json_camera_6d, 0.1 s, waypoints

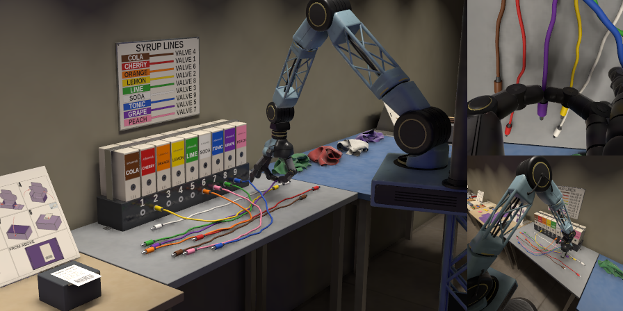R 171 100 2557, -2 96 28, -87 -16 47, 0, tips 0 -14 158, 30 101 173, 0 8 160, -30 101 173. Base. Camera 781, 0 -97 -24
{"arm": {"position": [0.171, 0.100, 2.557], "rotation": [-0.497, 0.234, -0.835, -0.867, -0.157, 0.472], "gripper": 0.000, "thumb": [0.000, -0.014, 0.158], "index": [0.030, 0.101, 0.173], "middle": [0.000, 0.008, 0.160], "ring": [-0.030, 0.101, 0.173]}, "base": [0.000, 0.000, 0.000]}

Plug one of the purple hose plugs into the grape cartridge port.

{"arm": {"position": [0.157, 0.081, 2.551], "rotation": [-0.323, 0.262, -0.909, -0.945, -0.137, 0.297], "gripper": 0.000, "thumb": [0.000, -0.006, 0.153], "index": [0.030, 0.096, 0.175], "middle": [0.000, -0.004, 0.153], "ring": [-0.030, 0.094, 0.176]}, "base": [0.001, 0.000, 0.000]}
